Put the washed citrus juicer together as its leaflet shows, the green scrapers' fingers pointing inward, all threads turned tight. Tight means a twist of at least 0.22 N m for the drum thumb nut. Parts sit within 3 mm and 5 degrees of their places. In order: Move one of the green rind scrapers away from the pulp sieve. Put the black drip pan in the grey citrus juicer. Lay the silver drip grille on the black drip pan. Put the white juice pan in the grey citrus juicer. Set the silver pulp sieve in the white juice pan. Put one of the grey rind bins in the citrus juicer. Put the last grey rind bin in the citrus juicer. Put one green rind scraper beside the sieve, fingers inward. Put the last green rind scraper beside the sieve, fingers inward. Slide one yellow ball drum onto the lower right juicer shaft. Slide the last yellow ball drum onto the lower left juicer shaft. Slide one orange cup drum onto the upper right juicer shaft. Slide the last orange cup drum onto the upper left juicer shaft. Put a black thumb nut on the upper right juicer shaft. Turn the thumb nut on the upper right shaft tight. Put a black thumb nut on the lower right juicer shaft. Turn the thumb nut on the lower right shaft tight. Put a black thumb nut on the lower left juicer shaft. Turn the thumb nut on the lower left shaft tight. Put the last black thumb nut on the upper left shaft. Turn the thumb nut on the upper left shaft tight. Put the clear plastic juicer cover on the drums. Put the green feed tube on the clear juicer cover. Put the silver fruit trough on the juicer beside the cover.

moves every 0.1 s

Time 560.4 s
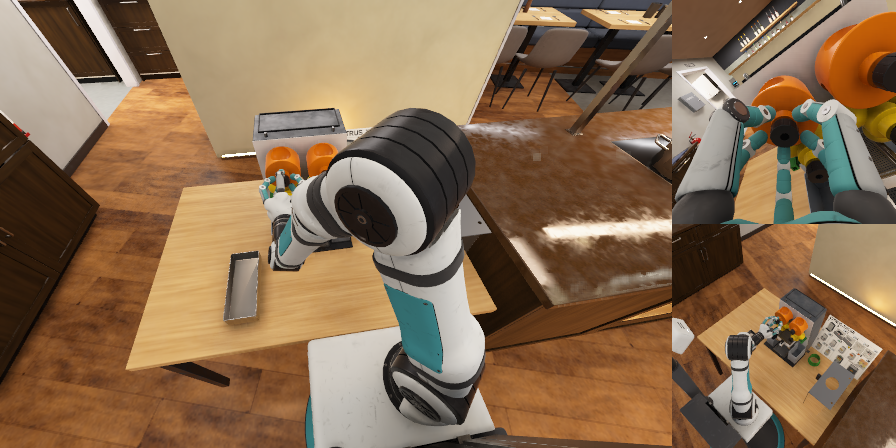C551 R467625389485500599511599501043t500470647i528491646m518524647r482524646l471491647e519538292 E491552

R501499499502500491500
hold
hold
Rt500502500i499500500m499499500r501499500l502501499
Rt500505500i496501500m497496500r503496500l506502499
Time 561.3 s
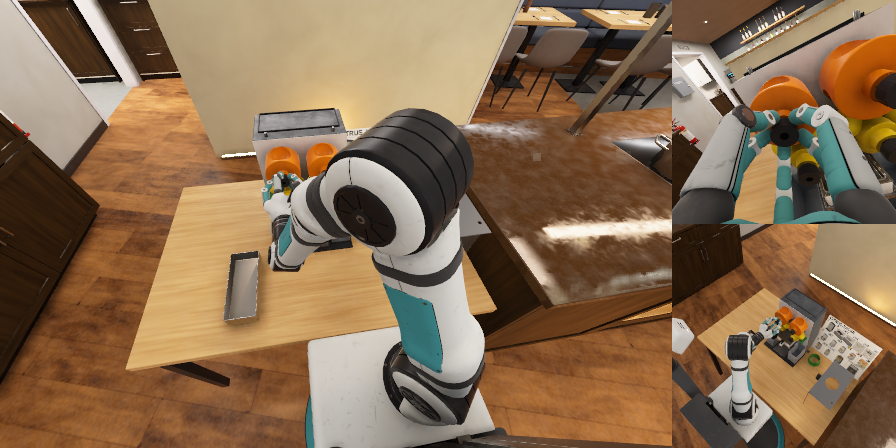C551 R467625389485500599519598503030t500478647i522493647m514519648r486519647l479493648e519539293 E491552

Rt500519488i475508482m483478481r516478482l525508482
Rt500523485i469510478m480473476r520473477l530510477
R502498498499500504500r519474478
R502498498497500521500i471509479m481474478l529510479
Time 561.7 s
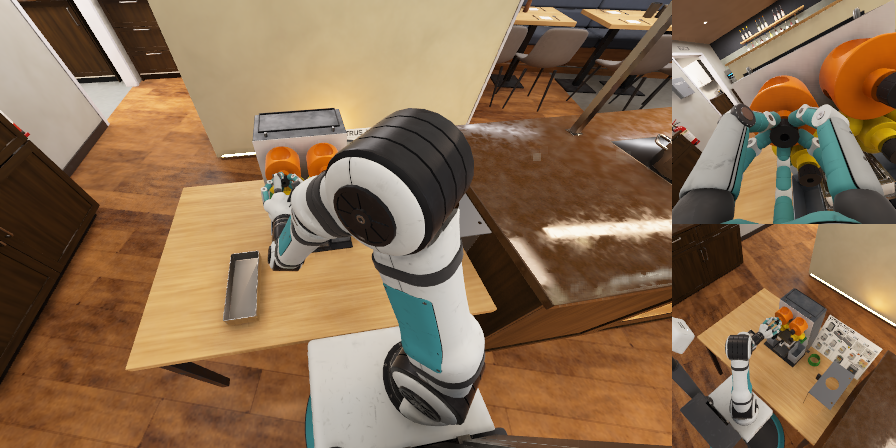C551 R467625389485500599517599502027t500479645i521494645m513517646r487517645l480494645e519538292 E491552

R502499498494500540500
R502499498493500549500
R502499498492500551500
R501499498492500551500
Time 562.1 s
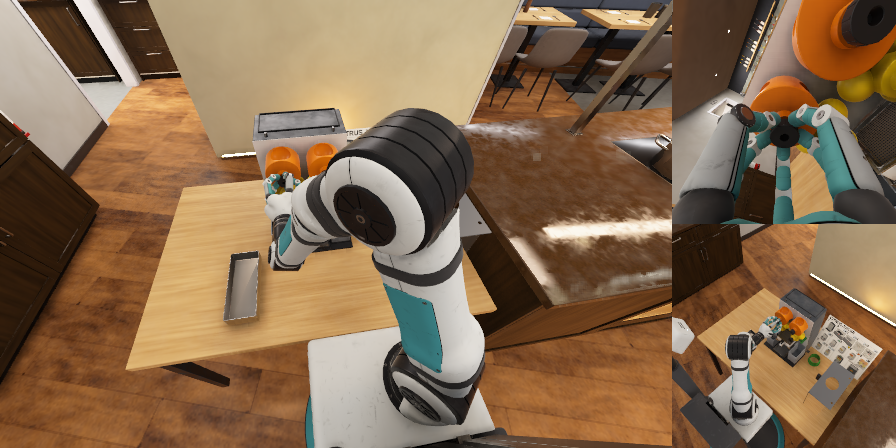C551 R467625389485500599451587492027t500479645i521494645m513517646r487517645l480494645e519539292 E491552

R501499498492500550500
R501499498492500550500
R501499498493500551500m480475478r520476479l528509480
R501499498493500551500
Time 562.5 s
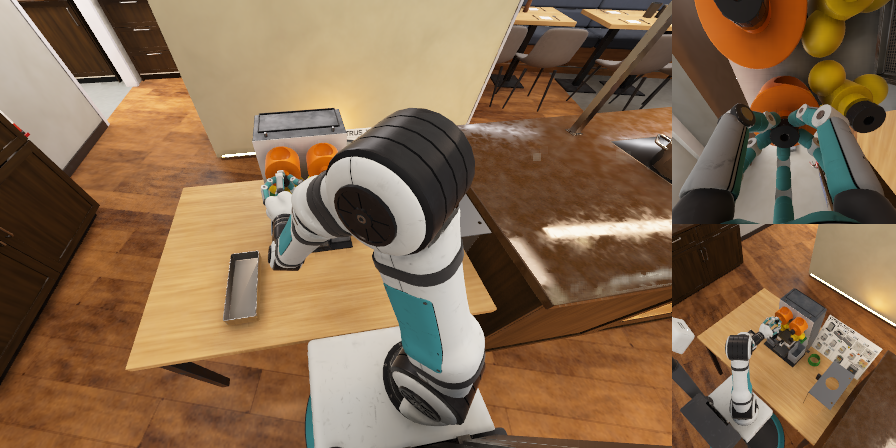C551 R467625389485500599405528485027t500479645i521494645m513517646r487517645l480494645e518539293 E491552

R501499498492500550500
R501498498492499550500
R501498498492500551500
R501498498494500541500
